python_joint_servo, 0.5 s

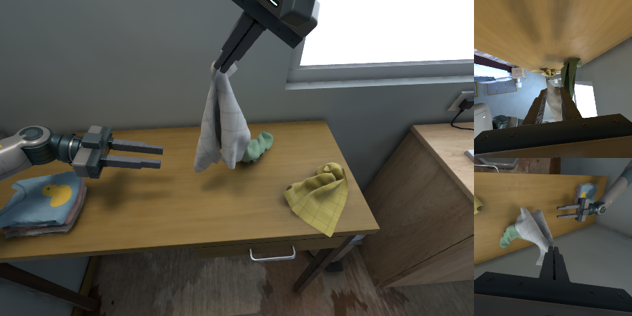R joints 122 36 -92 122 -83 62 -73, 538 -13 1217, 39 46 -80, 15 83 55, 2. L joints 57 63 -73 105 -28 49 -89, 536 166 978, 0 -97 -24, 100 0 0, 36. Torso joints 697. Base. Head -5 49. Camera 133 -5 1419, 65 -5 -75, -8 -100 0
right.servo_j([2.126, 0.632, -1.600, 2.135, -1.454, 1.078, -1.266])
right.gripper.move(0.002)
left.servo_j([1.004, 1.104, -1.278, 1.831, -0.493, 0.847, -1.552])
left.gripper.move(0.036)
torso.move(0.697)
base.move(0.000, 0.000, 0.000)
head.move(-0.081, 0.851)

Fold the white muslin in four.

right.servo_j([2.141, 0.685, -1.575, 2.114, -1.391, 1.113, -1.346])
right.gripper.move(0.001)
left.servo_j([0.887, 1.029, -1.241, 1.841, -0.378, 0.780, -1.697])
left.gripper.move(0.039)
head.move(-0.082, 0.851)
